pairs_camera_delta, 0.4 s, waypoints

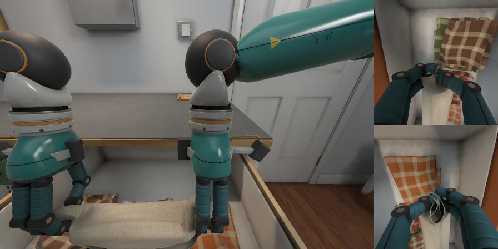R 32 150 218, -1 98 19, -1 19 -98, 0, tips 0 -5 143, 12 7 145, -12 8 145. L -198 152 218, -1 98 20, 0 -20 98, 0, tips 0 6 142, 12 -7 145, -12 -8 145. Base. Head 0 24. Camera 347, 0 -91 -41

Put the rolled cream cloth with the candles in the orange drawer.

R: position x=-1 y=+10 z=-1 rotation rx=-0.7 ry=+0.0 rz=+0.0 thumb thumb_x=+0 thumb_y=+18 thumb_z=-10 index index_x=+0 index_y=-16 index_z=-7 middle middle_x=+0 middle_y=-16 middle_z=-7 | L: position x=+0 y=+9 z=-2 rotation rx=-0.9 ry=+0.0 rz=+0.0 thumb thumb_x=+0 thumb_y=-16 thumb_z=-9 index index_x=+0 index_y=+14 index_z=-6 middle middle_x=+0 middle_y=+14 middle_z=-7 | base forward=+0 left=+0 turn_left=+0.0 | head pan=-0.2 tilt=+0.1
